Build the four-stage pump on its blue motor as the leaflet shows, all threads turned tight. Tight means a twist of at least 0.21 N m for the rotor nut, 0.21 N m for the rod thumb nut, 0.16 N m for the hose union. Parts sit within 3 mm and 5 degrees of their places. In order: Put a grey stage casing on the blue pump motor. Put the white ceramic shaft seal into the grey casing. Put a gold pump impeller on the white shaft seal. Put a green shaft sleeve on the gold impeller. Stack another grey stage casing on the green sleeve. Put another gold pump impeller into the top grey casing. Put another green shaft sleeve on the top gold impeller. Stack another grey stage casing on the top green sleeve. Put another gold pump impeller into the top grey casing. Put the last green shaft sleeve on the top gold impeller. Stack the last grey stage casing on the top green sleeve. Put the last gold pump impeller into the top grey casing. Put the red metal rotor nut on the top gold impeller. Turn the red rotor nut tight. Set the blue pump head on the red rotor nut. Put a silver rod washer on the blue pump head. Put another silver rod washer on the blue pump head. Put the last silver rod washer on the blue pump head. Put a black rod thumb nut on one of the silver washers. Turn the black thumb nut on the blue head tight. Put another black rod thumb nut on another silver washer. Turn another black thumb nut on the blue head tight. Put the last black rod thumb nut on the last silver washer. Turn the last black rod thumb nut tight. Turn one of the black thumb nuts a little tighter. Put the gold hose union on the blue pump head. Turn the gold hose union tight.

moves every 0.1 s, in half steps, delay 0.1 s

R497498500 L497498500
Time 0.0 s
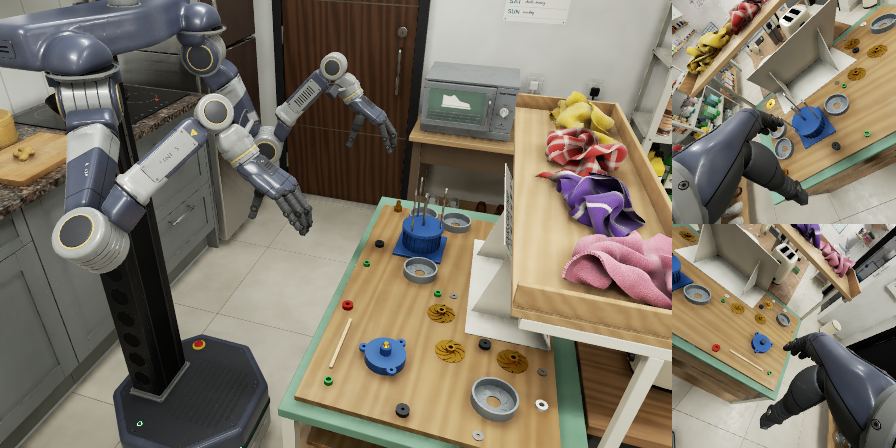C532 R473630461500600500595500470096t515488623i521606624m504606625r487607622l472604602e399618422 L525637572500600500405500530096t515512623i521394624m504394625r487393622l472396602e451643586

hold
Ri501500500r500489501l500498501
R499500502i502500500m501500500r500458494l502476507 L499500502
Ri502500500m502500500r502437467l506446496
Rm502500500r503449447l507439468
Rr502476456l505461455
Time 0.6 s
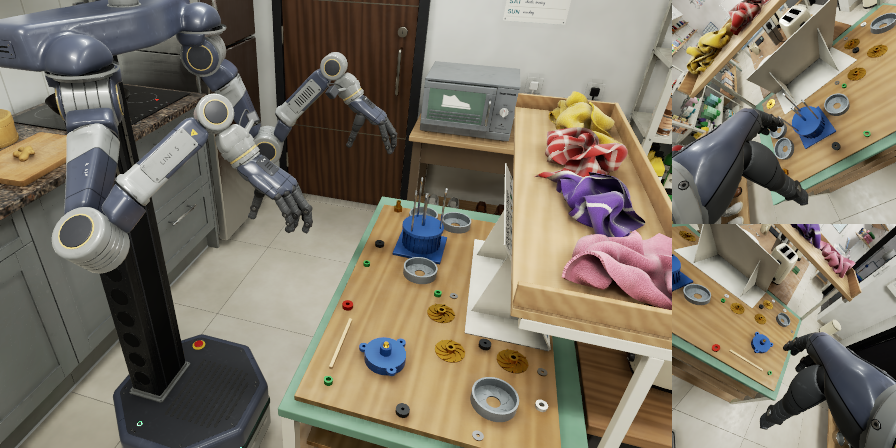C532 R473630461500600500595500470096t515488623i523605624m505606625r488550603l476563606e399618422 L525637572500600500405500530096t515512623i521394624m504394625r487393622l472396602e451643586

Rr501496479l501488464
Rl500500486
Rr500500498l501500497
Rr500501496l501501497e504518514
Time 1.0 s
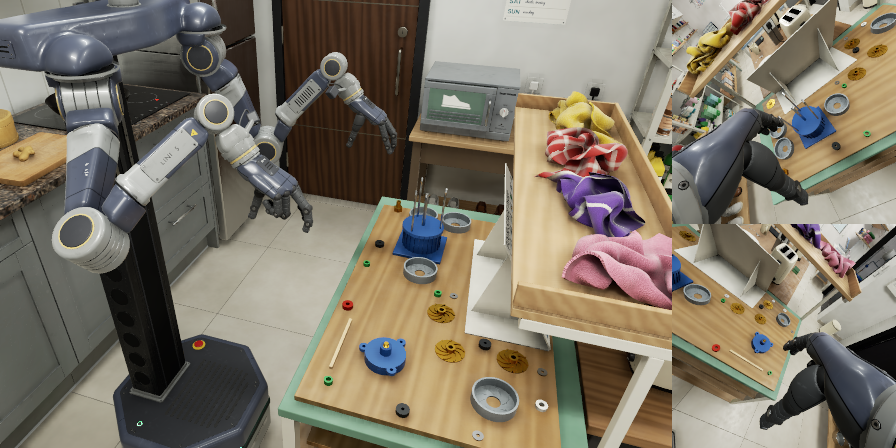C532 R473630461500600500595500470096t515488623i523606624m506606625r490539570l478538563e399618422 L525637572500600500405500530096t515512623i521394624m504394625r487393622l472396602e451643586

Rl500501497e512546536
Rr500500498e517560552
Rr500500499l500500499e519560559
R499498502e519552559
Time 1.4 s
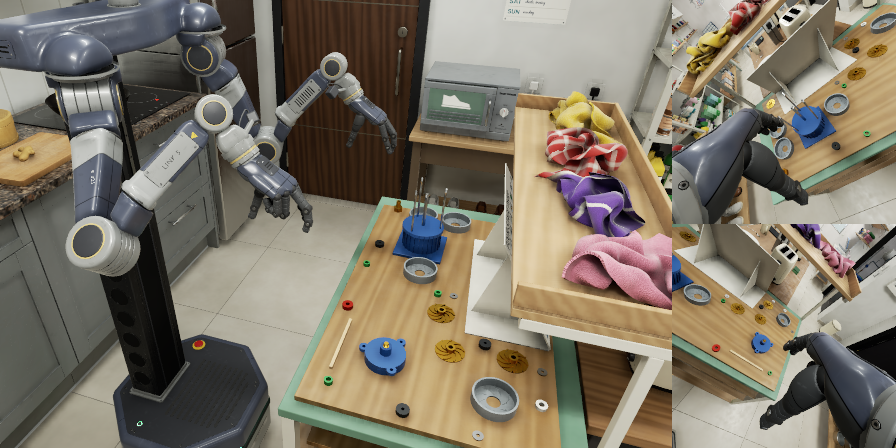C532 R473630461500600500595500470096t515488623i523606624m506606625r490540566l478539560e402629433 L525637572500600500405500530096t515512623i521394624m504394625r487393622l472396602e451643586

Re519546559
Re518540561
Re516536559
Re516530554
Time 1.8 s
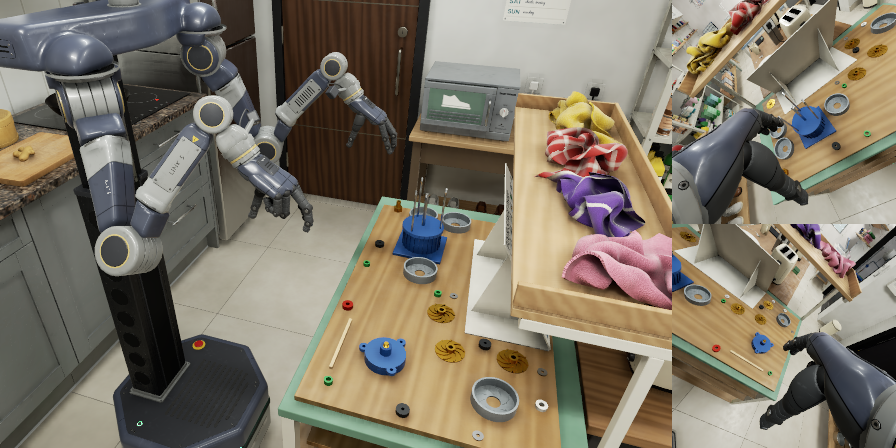C532 R473630461500600500595500470096t515488623i523606624m506606625r490540566l479539560e405638446 L526637572500600500405500530096t515512623i521394624m504394625r487393622l472396602e451643586

R497500500
hold
hold
R496498499 L497500500
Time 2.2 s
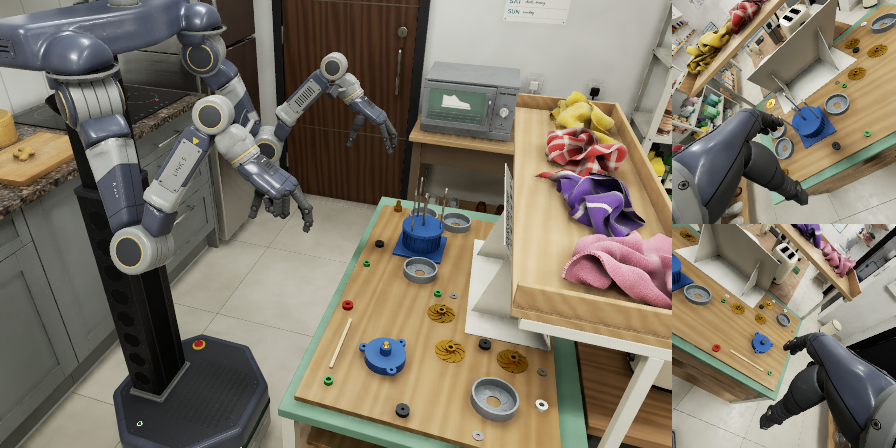C532 R473630462500600500595500470096t515488623i523606624m506606625r490540566l479539560e406640449 L526637572500600500405500530096t515512623i521394624m504394625r487393622l472396602e451643586

R490502490 L489508504500498500500
R482508478500502500500 L482520509500494500500
R467518458500504500500 L469540516500490500500
R455526438498506499500 L454562522500488500500
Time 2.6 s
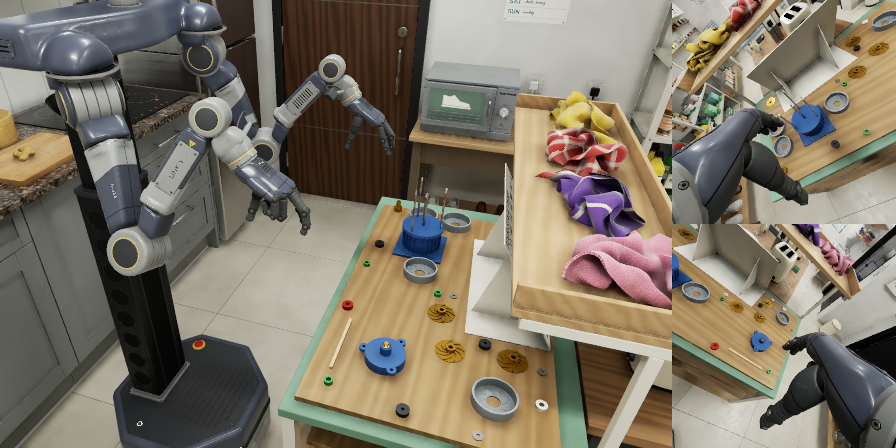C532 R471631458500600500595500469096t515488623i523606624m506606625r490540566l479539560e401643451 L523641573500600500404500527096t515512623i521394624m504394625r487393622l472396602e445647586

R445530425498508499500 L443574526500484500500
R442532419499508502500 L440578526500482500500
R442532416499506502500 L440582526501482498500
R443534418497506500500 L440584526500482500500
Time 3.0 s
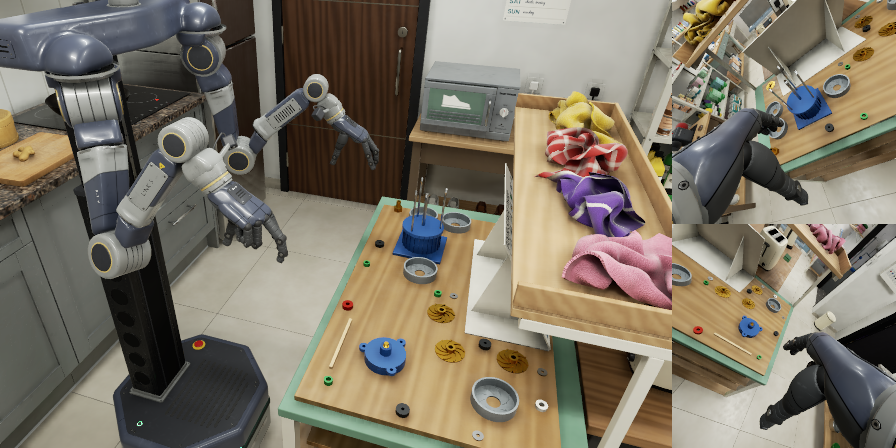C532 R459638441499600500593500464096t515488623i523606624m506606625r490540566l479539560e388648458 L511657579500600500401500515096t515512623i521394624m504394625r487393622l472396602e422653585

R443534418497508500500 L440582526500482500500
R443534418499508502500 L439580525500484500500
R442532416499508502500 L435582522500488500500
R442532416497508500500 L435582520
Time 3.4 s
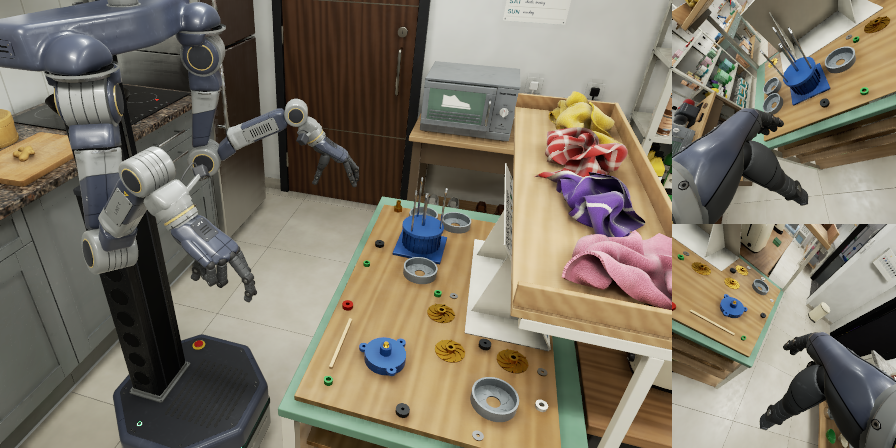C532 R447646423499600499591500459096t515488623i523606624m506606625r490540566l479539560e382651464 L498676584500600500400500503096t515512623i521394624m504394625r487393622l472396602e397652583

R443534418498508499500 L434580518500498500500
R442534419500508500500 L434580518
R442532419499508502500 L433580515
R443532418497508500500 L432578514
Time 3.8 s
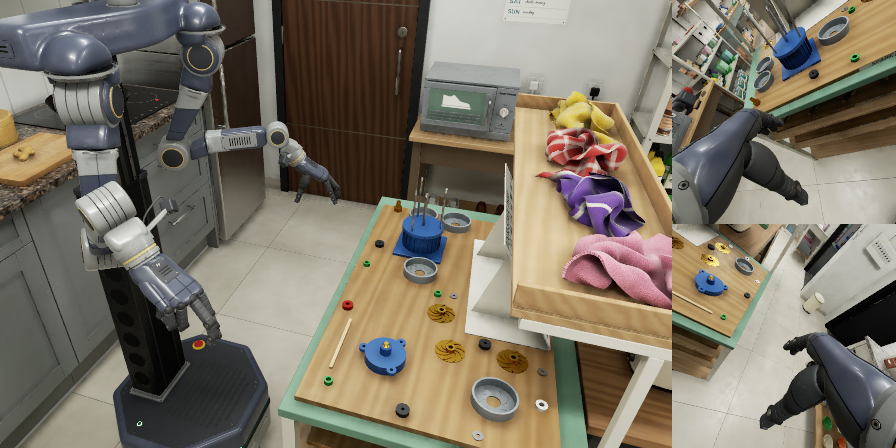C532 R434653404499600499588500453096t515488623i523606624m506606625r490540566l479539560e380651464 L484694588500600500400500501096t515512623i521394624m504394625r487393622l472396602e379645581

R443532418497508500500 L432578511
R443532421497508500500e485492475 L432580511
R445530425497506500500 L430578513
R450526434497506500500 L430578513
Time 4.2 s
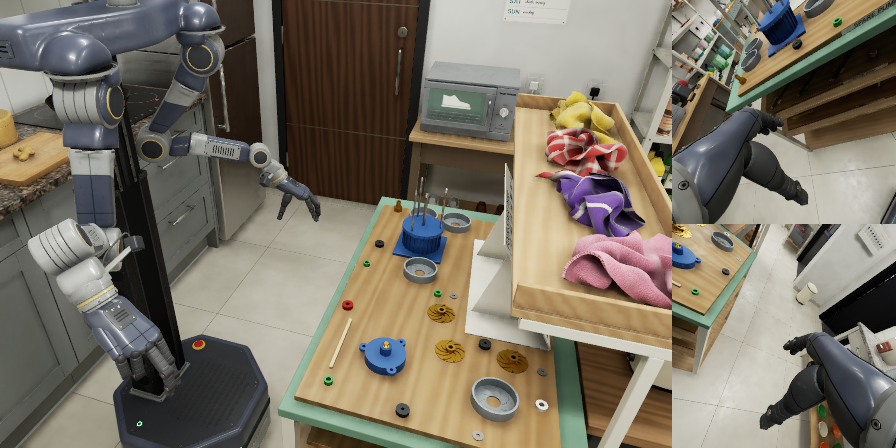C532 R422661386499600498586500448096t515488623i523606624m506606625r490540566l479539560e377649458 L469711591500600500400500501096t515512623i521394624m504394625r487393622l472396602e368638582

R465518454 L432578511
R479510472499504502500 L433578513
R490504490 L436574512
R498500499 L444566511
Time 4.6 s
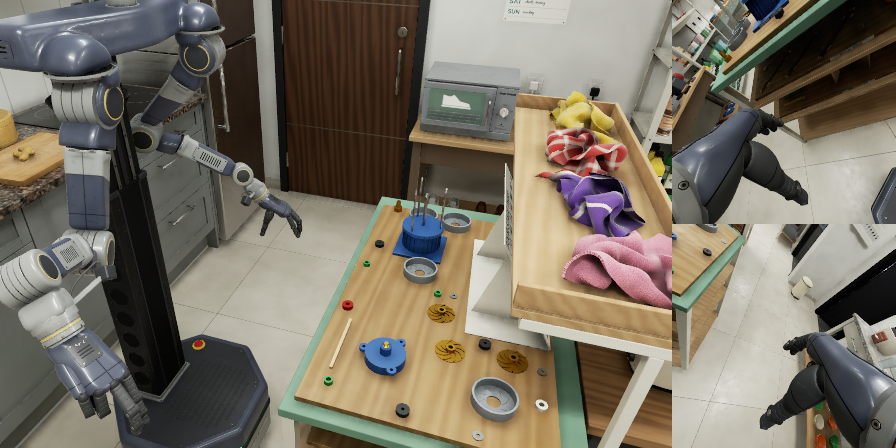C532 R415665376498600497584500446096t515488623i523606624m506606625r490540566l479539560e376648455 L454728593500600500400500501096t515512623i521394624m504394625r487393622l472396602e363634590

R500498503 L458548510
L475528505
L487512503
hold
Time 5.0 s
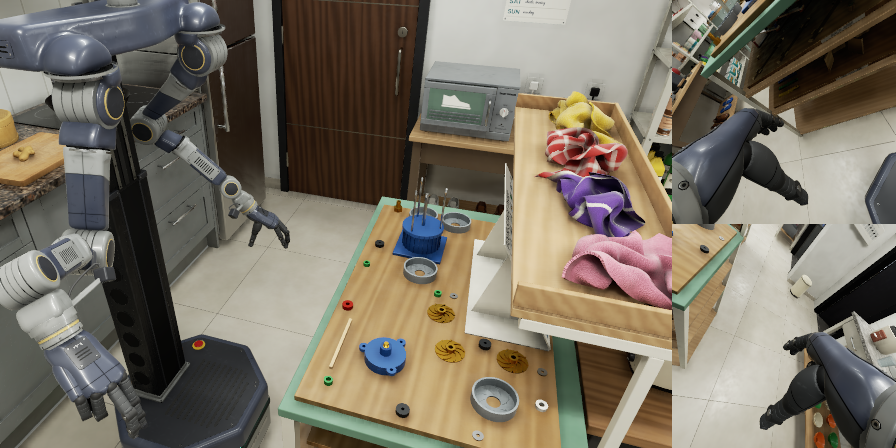C532 R415665376498600497584500446096t515488623i523606624m506606625r490540566l479539560e376648455 L446738595500600500400500501096t515512623i521394624m504394625r487393622l472396602e364633597

hold
hold
hold
hold
R499496504
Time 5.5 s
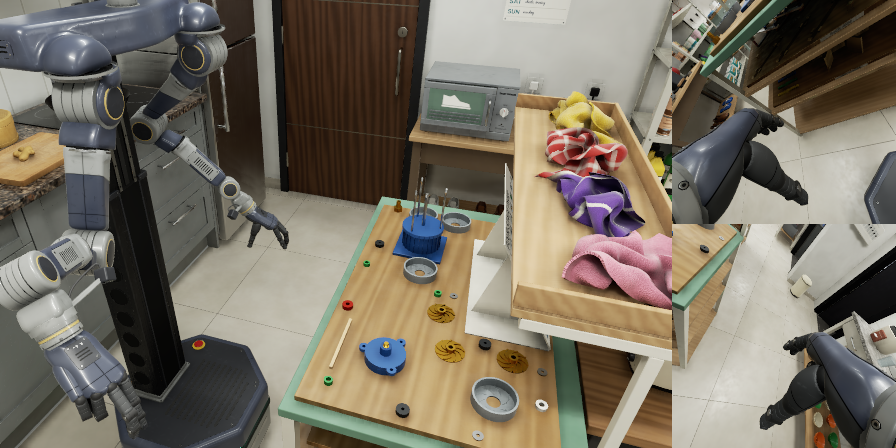C532 R415665376498600497584500446096t515488623i523606624m506606625r490540566l479539560e376648455 L446738595500600500400500501096t515512623i521394624m504394625r487393622l472396602e364633597

hold
hold
hold
B501499503
B504498510
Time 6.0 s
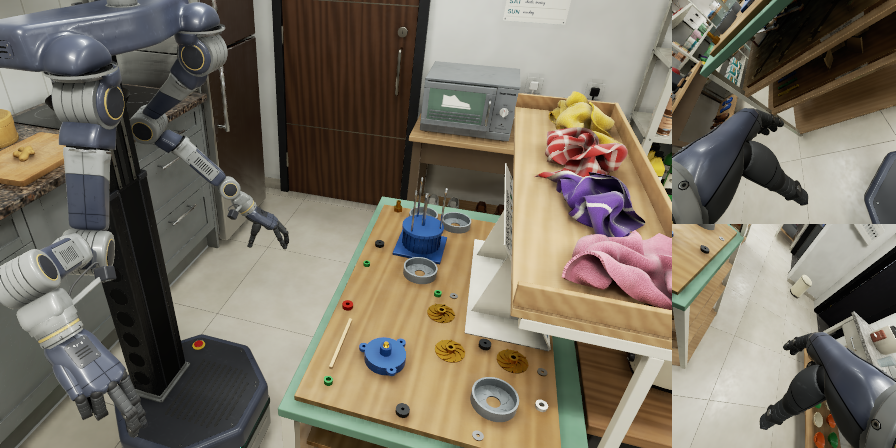C532 R415665376498600497584500446096t515488623i523606624m506606625r490540566l479539560e376648455 L446738595500600500400500501096t515512623i521394624m504394625r487393622l472396602e364633597

B509496521
B515493533
R506502499500500500500 B519491544
B523489553
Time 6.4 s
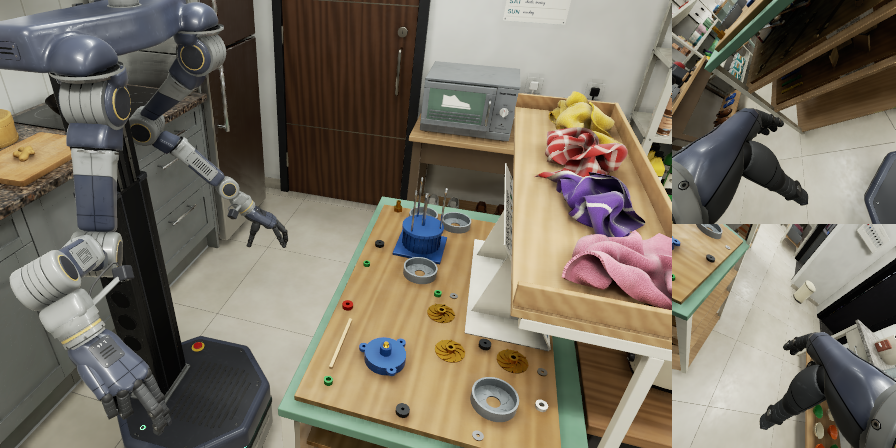C532 R431664376499600497588500452096t515488623i523606624m506606625r490540566l479539560e389648451 L445738596500600500400500493096t515512623i521394624m504394625r487393622l472396602e363633591

B526488560
B529487566
B532486572
B533485576
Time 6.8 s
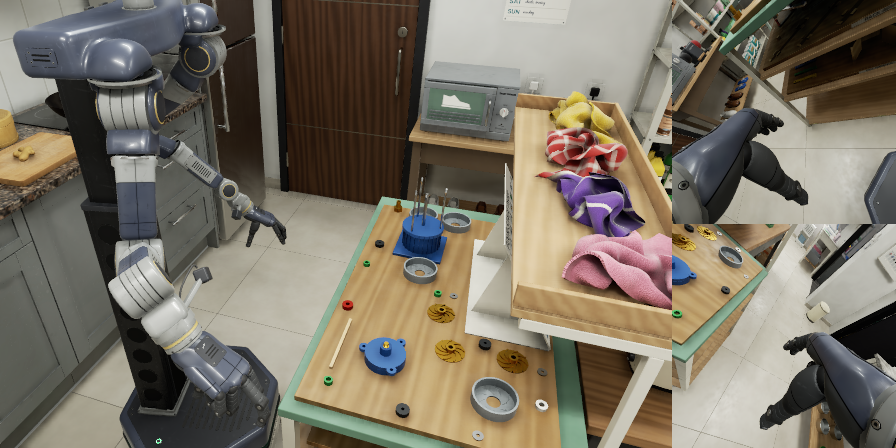C532 R472665381499600497595500470096t515488623i523606624m506606625r490540566l479539560e417648446 L443737599500600500403500474096t515512623i521394624m504394625r487393622l472396602e364633578

B534485577
B533486576
B533486575
R497496503 B531487571
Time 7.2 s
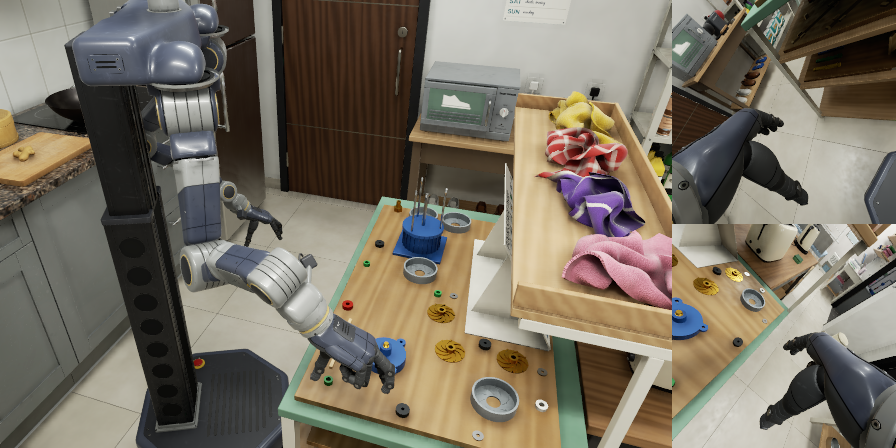C532 R520665397500600497600500493096t515488623i523606624m506606625r490540566l479539560e451648448 L441737602500600500412500452096t515512623i521394624m504394625r487393622l472396602e368633564

B529487566
B525488559
B522490551
B518492542
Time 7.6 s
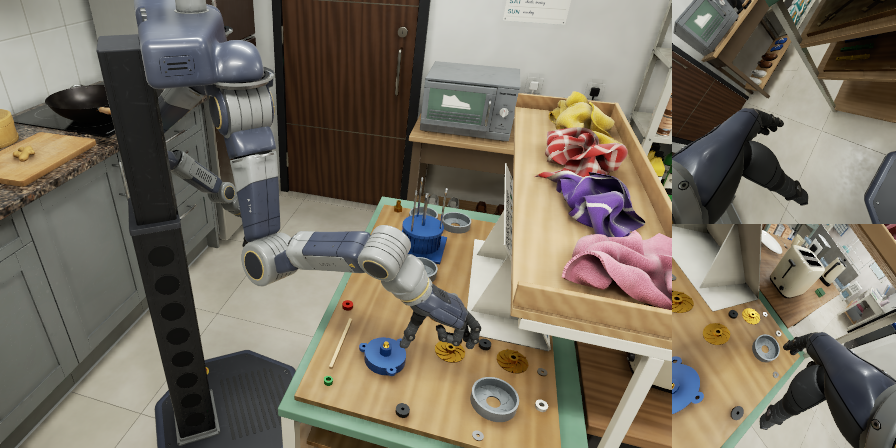C532 R552665416500600496599500511096t515488623i523606624m506606625r490540566l479539560e471648453 L438738605500600500422500438096t515512623i521394624m504394625r487393622l472396602e372633555

B514493532
B509495521
B504498509
hold
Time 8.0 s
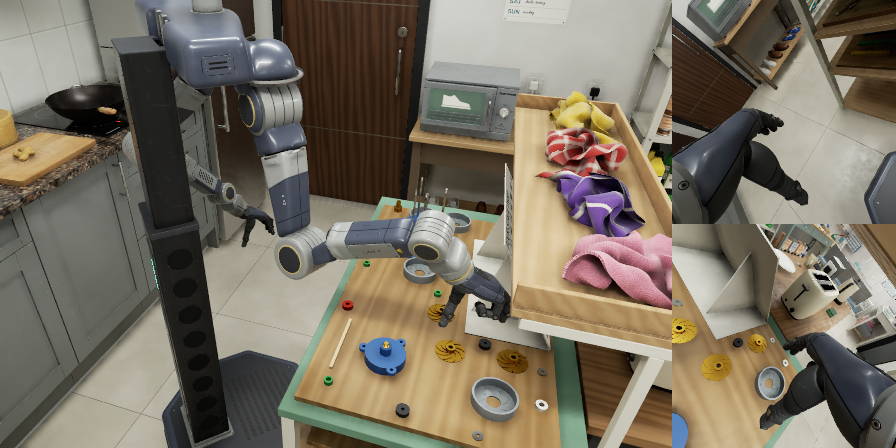C532 R570665430501600496598500521096t515488623i523606624m506606625r490540566l479539560e486648458 L436738606500600500429500430096t515512623i521394624m504394625r487393622l472396602e376633550

hold
hold
hold
hold
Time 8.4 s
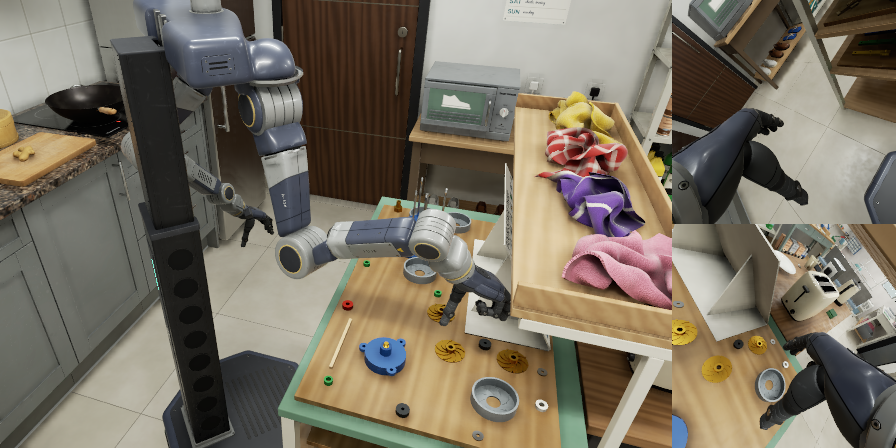C532 R569665430501600497598500521096t515488623i523606624m506606625r490540566l479539560e485648458 L436738606500600500429500430096t515512623i521394624m504394625r487393622l472396602e376633549

R505510497
R510524488
R520546475
R531566466
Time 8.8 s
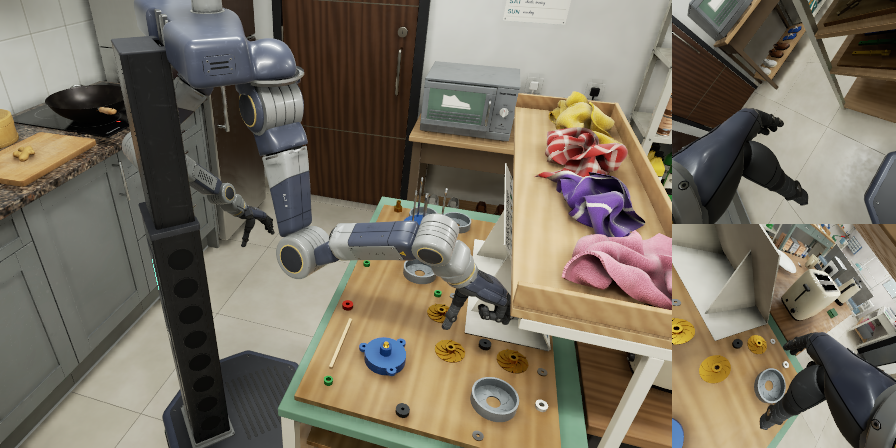C532 R571669428501600497598500521096t515488623i523606624m506606625r490540566l479539560e486647458 L436738606500600500429500430096t515512623i521394624m504394625r487393622l472396602e376633549

R538580459
R541584456
R538582459
R532574467
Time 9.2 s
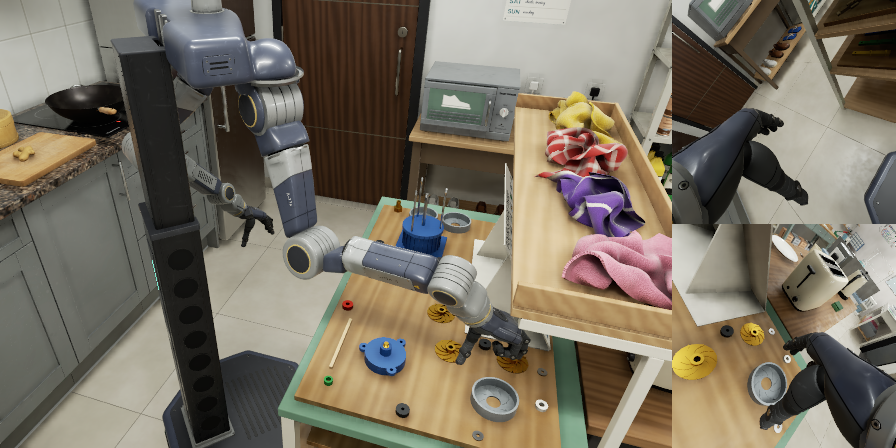C532 R580687419500600497598500521096t515488623i523606624m506606625r490540566l479539560e492644453 L436738606500600500429500430096t515512623i521394624m504394625r487393622l472396602e376633550

R519556482
R505536494
R500516500
R499502502
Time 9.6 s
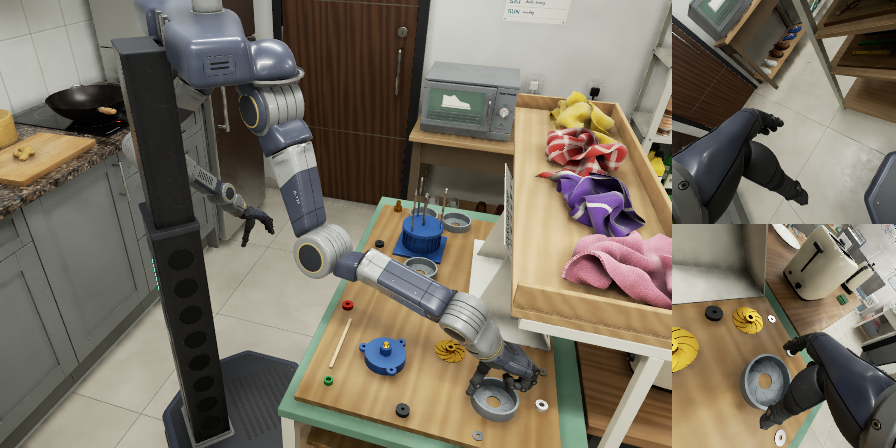C532 R583697415500600497598500521096t515488623i523606624m506606625r490540566l479539560e495642452 L436738606500600500429500430096t515512623i521394624m504394625r487393622l472396602e376633550

hold
hold
R497504503
R496512505
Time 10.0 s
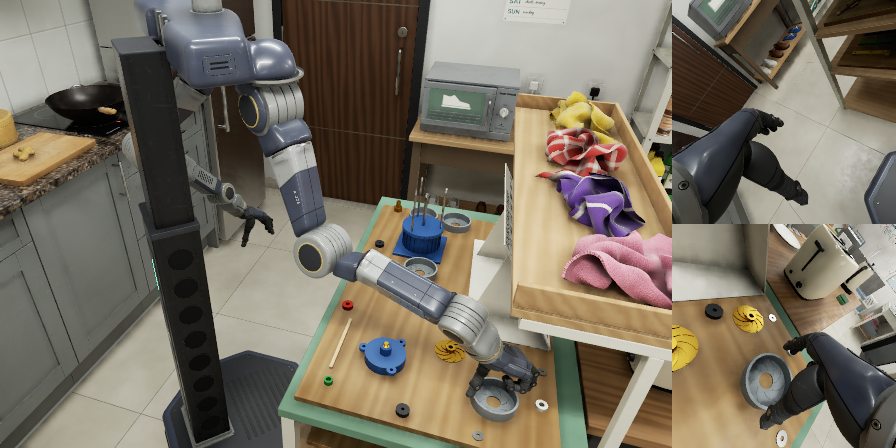C532 R583698415501600497598500521096t515488623i523606624m506606625r490540566l479539560e495642452 L436738606500600500429500430096t515512623i521394624m504394625r487393622l472396602e376633549

R496518505
R497522503
R499520502500500500500
R499514502
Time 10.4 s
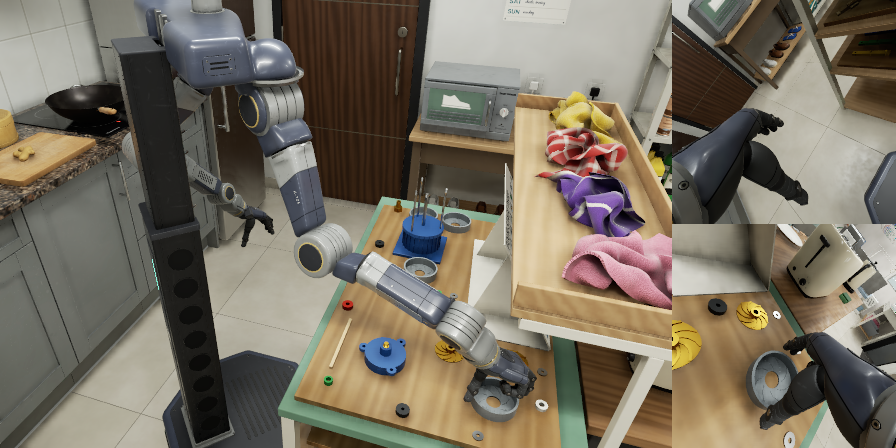C532 R583703416501600497598500521096t515488623i523606624m506606625r490540566l479539560e495642452 L436738606500600500429500430096t515512623i521394624m504394625r487393622l472396602e376633549

hold
R497500500
Rt500504501i500493501m500496500
Ri500492501m500495500
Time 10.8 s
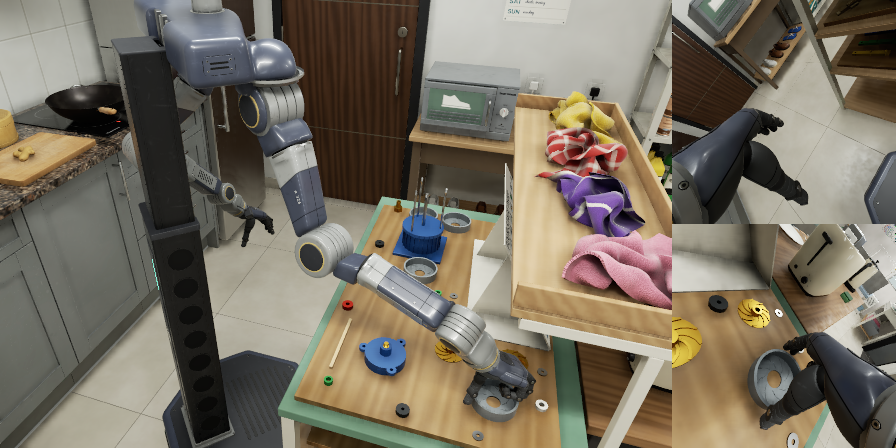C532 R583704416501600497598500521096t515489623i523604625m506605625r490540566l479539560e496642452 L436738606500600500429500430096t515512623i521394624m504394625r487393622l472396602e376633549

R499498502t500504501i501493501m500495500
Rt500507501i501495500m500495500
Ri500495500m500495500
Rt500501500i500501500m500495500
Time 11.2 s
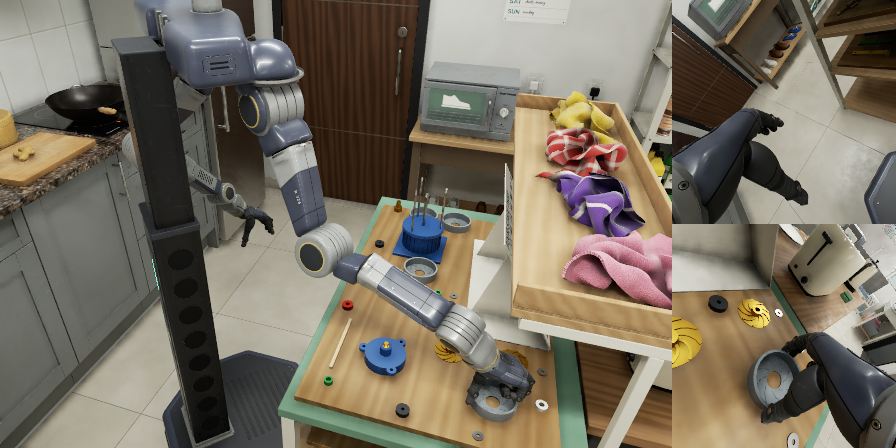C532 R583704416501600497598500521088t515494624i524597625m506599625r490540566l479539560e496642452 L436738606500600500429500430096t515512623i521394624m504394625r487393622l472396602e376633549

Rt500499500m500495500
Rt500502500i500497500m500499500
Rt500510501i500494500m500498500r500501499l500500499
Rt500516502i499492501m500496500r500500497l501500497
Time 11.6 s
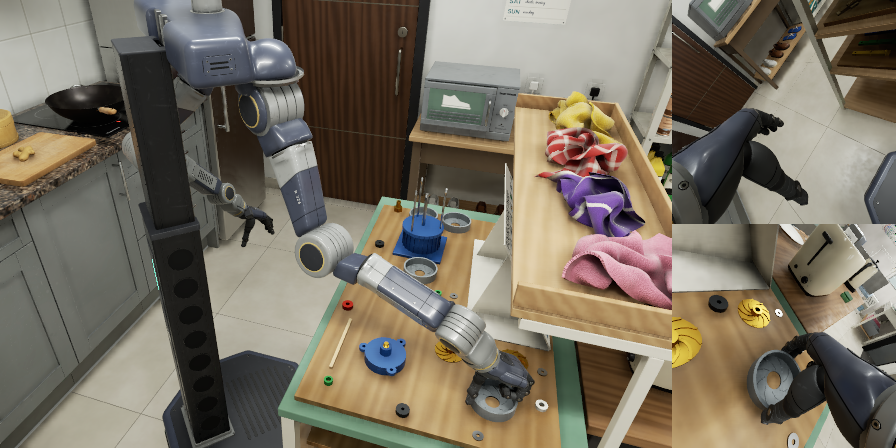C532 R583704416501600497598500521087t515494624i524596625m506597625r490540566l479539560e496642452 L436738606500600500429500430096t515512623i521394624m504394625r487393622l472396602e376633549

Rt500518502i499492501m500493500
Rt500516502i499491501r500500497l501501497
Rt501516502i499489501m500491500r500500497l501500497
Rr500500497
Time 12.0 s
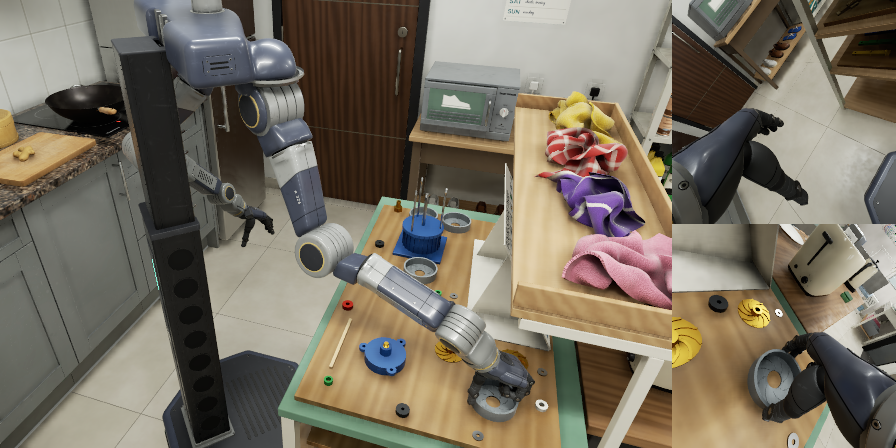C532 R583704416501600497598500521085t515496624i524596625m506596625r490540562l479539556e496642452 L436738606500600500429500430096t515512623i521394624m504394625r487393622l472396602e376633549

Rm500492500r500500497l500500498
hold
Rr500501497l500501498
R499496502
R499484502
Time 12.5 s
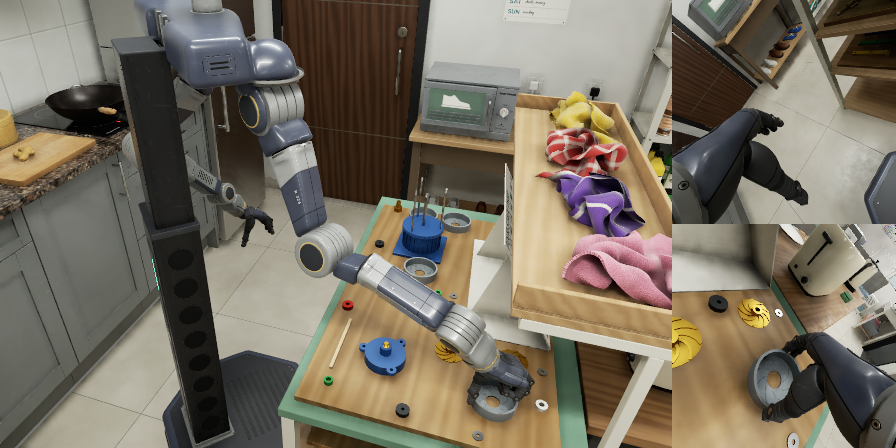C532 R583704416501600497598500521085t515496624i524596625m506596625r491540558l479540553e496642452 L436738606500600500429500430096t515512623i521394624m504394625r487393622l472396602e376633549

R497470503r499501499l500501499
R494458521
R492452545
R490450572r500501499l500501499
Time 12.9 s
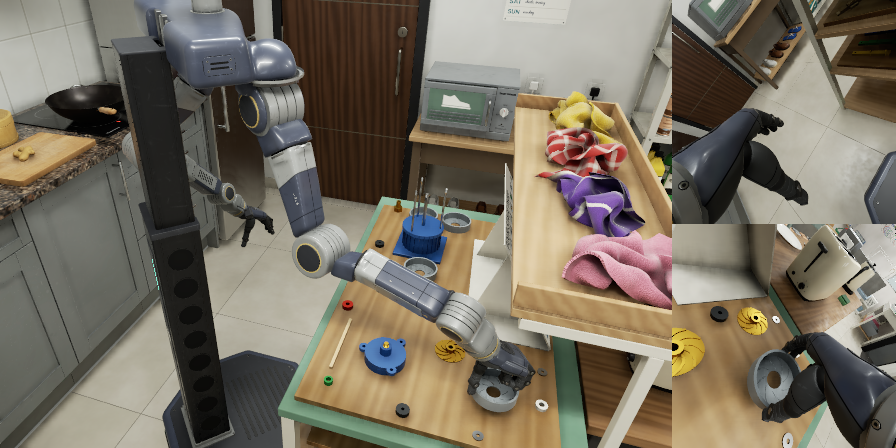C532 R583696421501600497598500521085t515496624i524596625m506596625r490541557l478541552e493644455 L436738606500600500429500430096t515512623i521394624m504394625r487393622l472396602e376633549

R488450591
R486450600e467522538
R488450601r500502499e471518533
R487450598e476514532
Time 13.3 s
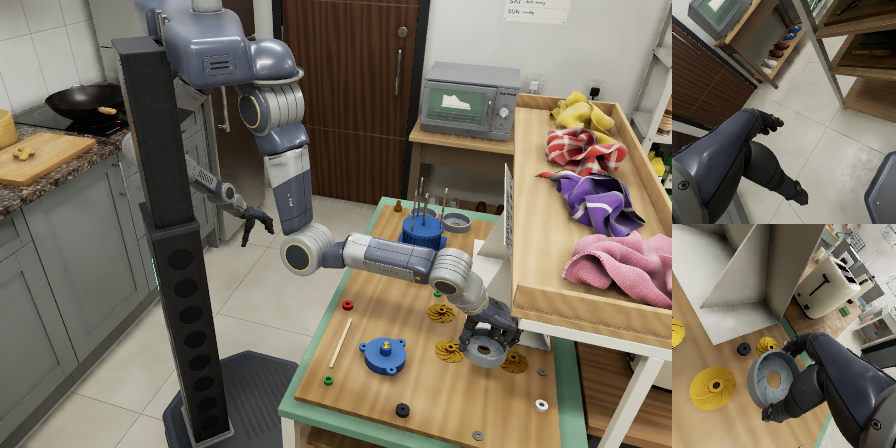C532 R580685442501600496598500521085t515496624i524596625m506596625r490542556l478542551e486649464 L436738606500600500429500430096t515512623i521394624m504394625r487393622l472396602e376633549

R487450598
R487450598
R486452600502502501500
R486452600
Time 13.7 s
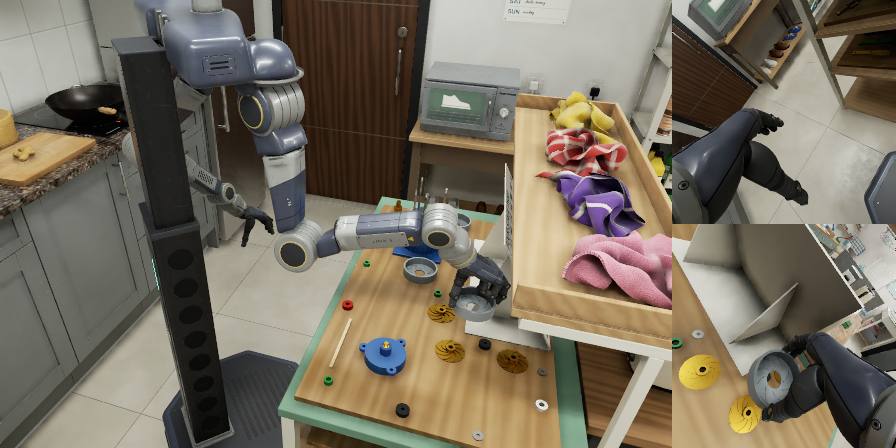C532 R578676461501600497598500521085t515496624i524596625m506596625r490543556l478542551e483651469 L436738606500600500429500430096t515512623i521394624m504394625r487393622l472396602e376633549

R486450600
R487450598
R487452598
R487452598
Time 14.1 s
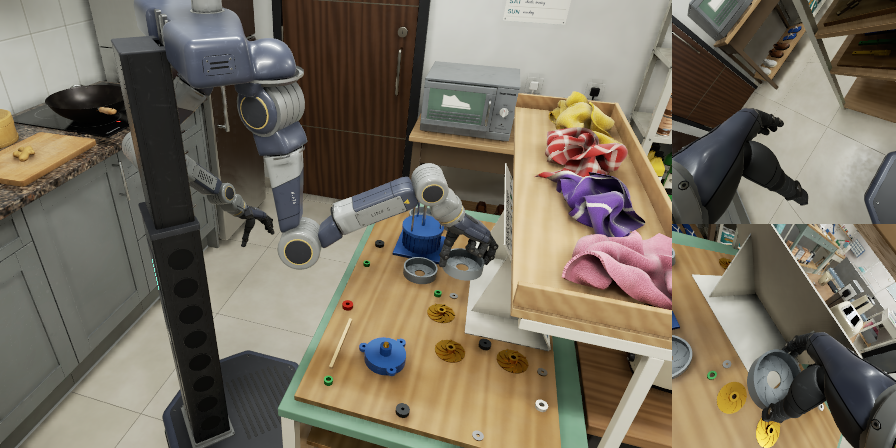C532 R575664485500600497598500520085t515496624i524596625m506596625r490543556l478542551e484651472 L436738606500600500429500430096t515512623i521394624m504394625r487393622l472396602e376633549

R486450600
R486450600e544488497
R487452598e551484500
R488458601e556482510
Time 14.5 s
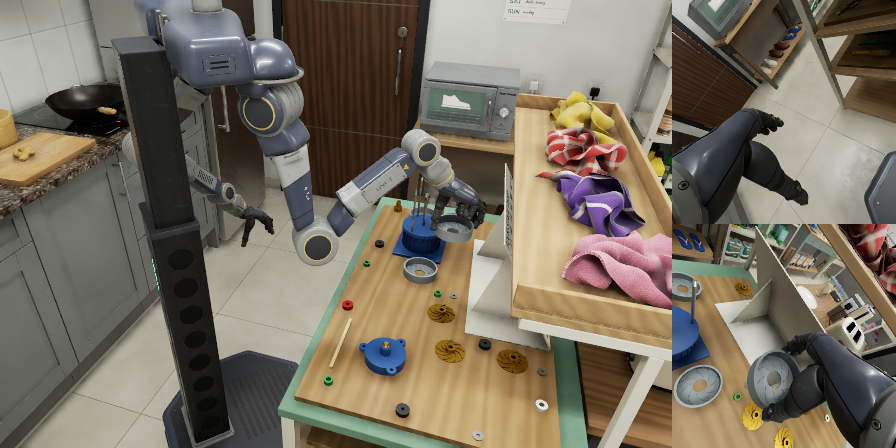C532 R573654507500600497598500520085t515496624i524596625m506596625r490543556l478542551e493649473 L436738606500600500429500430096t515512623i521394624m504394625r487393622l472396602e376633550

R487464605e558480521
R485474607e554480528
R484482608e552478534
R485488607
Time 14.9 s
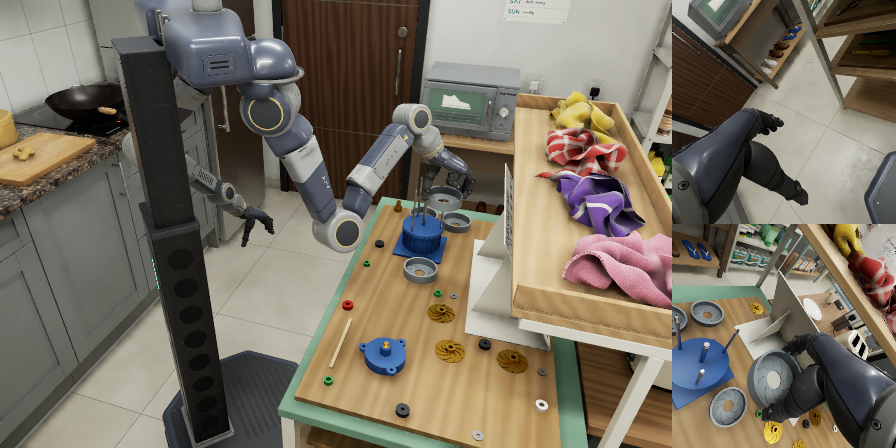C532 R570648531500600497598500520085t515496624i524596625m506596625r490543556l478542551e506644479 L436738606500600500429500430096t515512623i521394624m504394625r487393622l472396602e376633550

R485494607501500498500
R486498594t500516501
R488500575
R492506548
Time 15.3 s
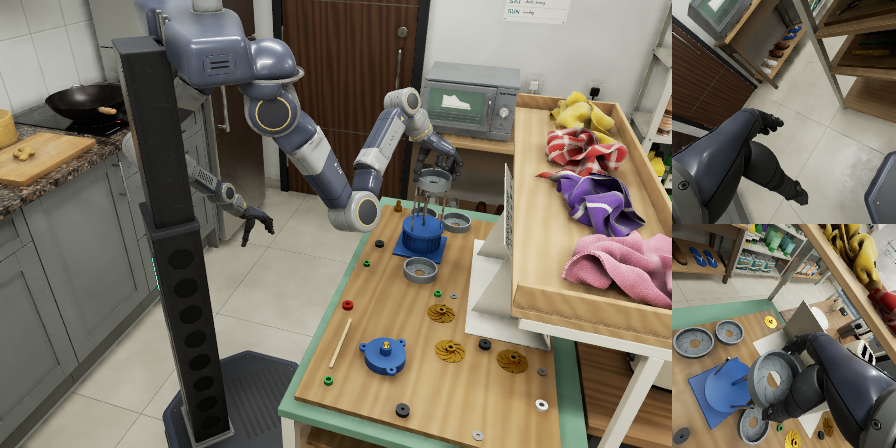C532 R568648552501600497598500520085t515496624i524596625m506596625r490543556l478542551e513639489 L436738606500600500429500430096t515512623i521394624m504394625r487393622l472396602e376633549

R495514522
hold
R498502499
hold
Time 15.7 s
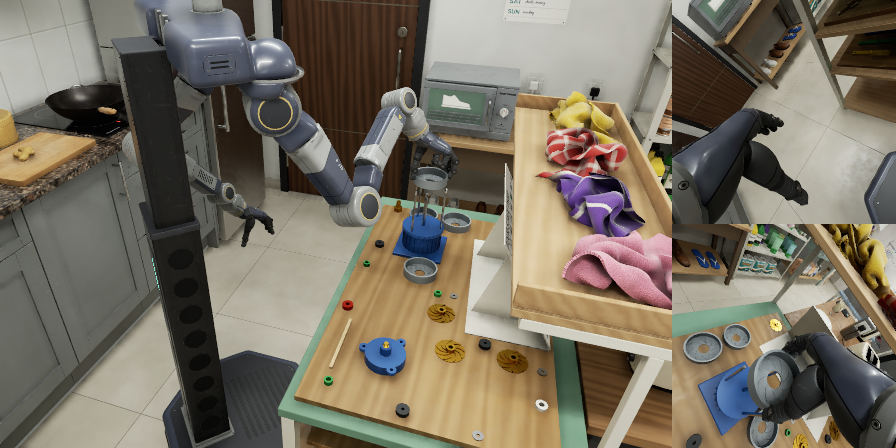C532 R567650555501600497598500520085t515496624i524596625m506596625r490543556l478542551e512639490 L436738606500600500429500430096t515512623i521394624m504394625r487393622l472396602e376633550

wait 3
R498500496
hold
R498498496
hold
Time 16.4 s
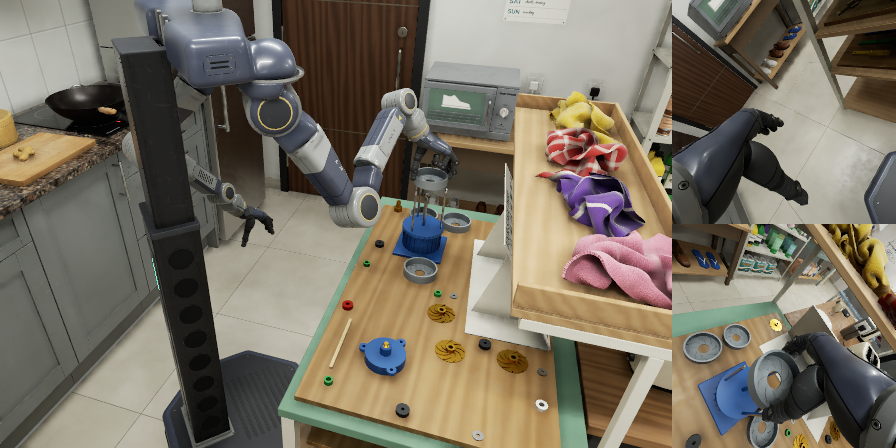C532 R567650555501600497598500520085t515496624i524596625m506596625r490543556l478542551e512640490 L436738606500600500429500430096t515512623i521394624m504394625r487393622l472396602e376633550

hold
R492498501498502499500
R487498503
R490498502498500499500
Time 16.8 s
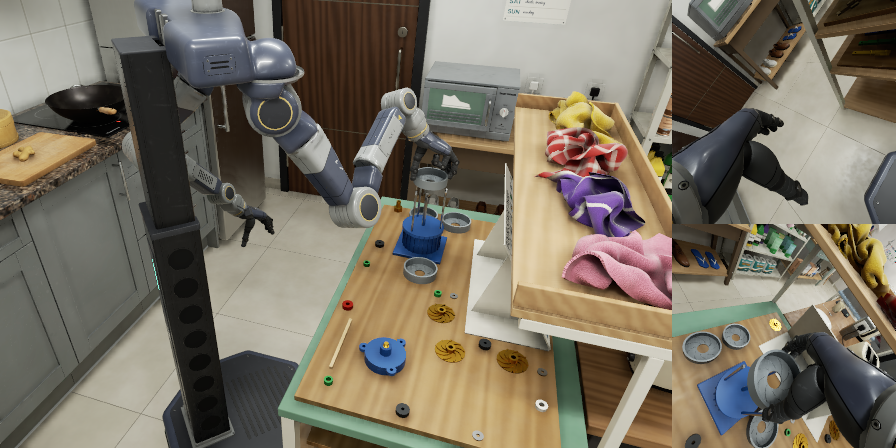C532 R566650555501600497598499519085t515496624i524596625m506596625r490543556l478542551e512640490 L436738606500600500429500430096t515512623i521394624m504394625r487393622l472396602e376633550

hold
hold
hold
R498502499
R500506500
